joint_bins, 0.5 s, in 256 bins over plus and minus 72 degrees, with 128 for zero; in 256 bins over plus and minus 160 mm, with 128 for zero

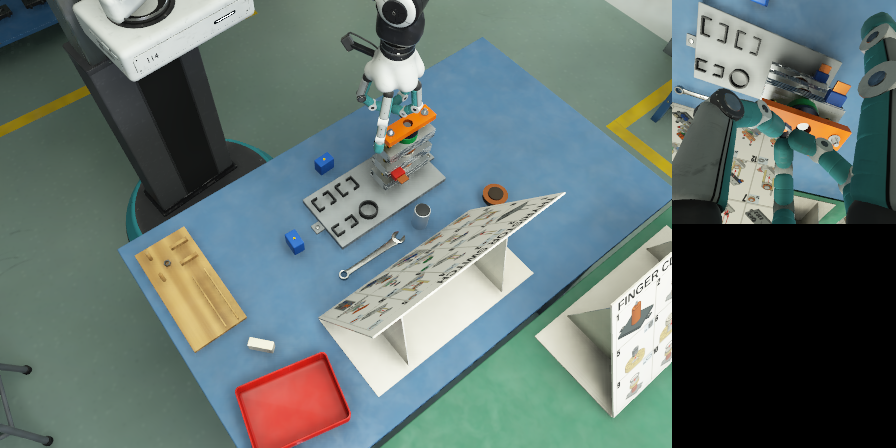R joints -22 30 93 0 57 -29, 587 218 237, 0 0 -100, 62 78 0, 8, tips 0 -13 132, 94 -31 143, 7 9 133, -7 10 133, -92 -30 144. Torso joints 723. Base. Camera 1035 -326 1025, -36 33 -87, 67 74 0

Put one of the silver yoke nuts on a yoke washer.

119 145 105 128 135 100 0 128 128 128 128 128 128 128 128 128 128 128 128 128 128 128 128 128 128 128
